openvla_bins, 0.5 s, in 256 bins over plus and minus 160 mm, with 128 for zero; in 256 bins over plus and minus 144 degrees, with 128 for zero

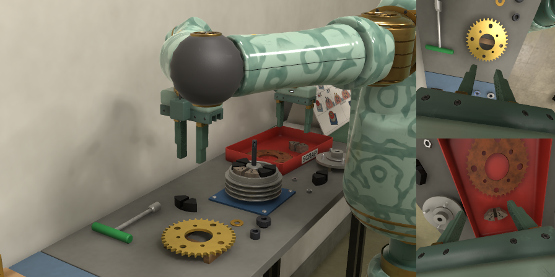R 248 -38 1560, 0 95 32, -77 -21 60, 80. L -32 29 1015, -1 95 32, 83 19 -53, 34. Base. Camera 1402, 0 -95 -32

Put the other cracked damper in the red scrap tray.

76 134 26 128 126 127 186 128 128 128 128 128 128 78 128 128 128
